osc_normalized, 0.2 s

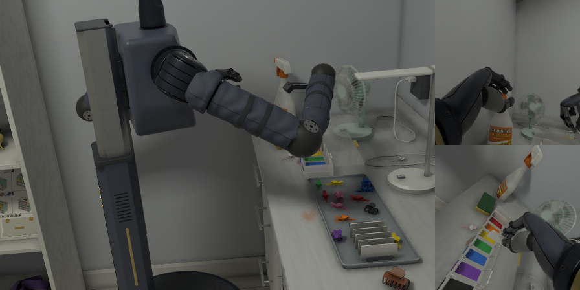R 534 1 126, 7 2 -100, 27 96 4, 0, tips 15 42 124, 24 55 125, 7 55 125, -10 42 56, -22 41 51. L 354 242 231, 89 -43 -13, -32 -40 -86, 15, tips 15 -32 124, 21 -62 125, 4 -62 125, -13 -62 121, -28 -64 109. Base. Camera -164 -1438 753, 23 89 -39, 96 -28 -8

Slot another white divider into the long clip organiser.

[0.048, 0.275, 0.012, -0.001, -0.009, 0.000, 1.00, 0.000, 0.000, 0.000, 0.000, 0.000, 0.000, 0.000, 0.000, 0.000, 0.000, 0.000, 0.000, 0.000, 0.000, 0.000, 0.000, 0.000, 0.000, 0.000, 0.000, 0.000, 0.69, 0.000, 0.000, 0.000, 0.000, 0.000, 0.000, 0.000, 0.000, 0.000, 0.000, 0.000, 0.000, 0.000, 0.000, 0.000, 0.000, 0.000, 0.000]
